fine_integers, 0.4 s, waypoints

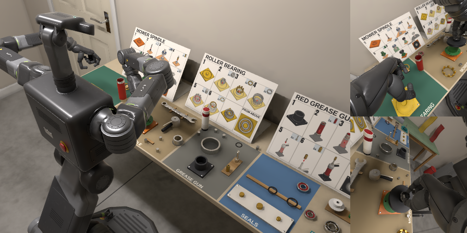R 373 83 151, 0 -1 -100, -37 -93 1, 6, tips 15 33 124, 16 62 125, 7 45 63, -10 42 56, -22 41 51. L 347 434 201, -11 -32 -94, -94 34 -1, 18, tips 17 -24 106, 17 -70 107, 6 -43 74, -10 -41 66, -21 -39 60. Base. Camera -384 -811 1054, 56 51 -65, 67 -74 0
37294,8268,15097,30783,-5870,102,576,1478,3283,12394,1562,6209,12503,673,4509,6289,-1037,4243,5581,-2179,4148,5086,34704,43368,20081,16384,-23248,2954,1761,1651,-2404,10597,1712,-6999,10737,631,-4330,7423,-986,-4051,6632,-2090,-3931,5970,0,0,0

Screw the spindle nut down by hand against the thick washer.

37245,8237,15202,30789,-6048,44,916,1454,2991,12425,1539,6388,12520,670,4526,6304,-967,4200,5611,-2127,4125,5126,34707,43360,20057,16354,-23322,2945,1734,1655,-2466,10600,1675,-6991,10724,631,-4329,7364,-992,-4048,6577,-2102,-3855,5988,77,7,5
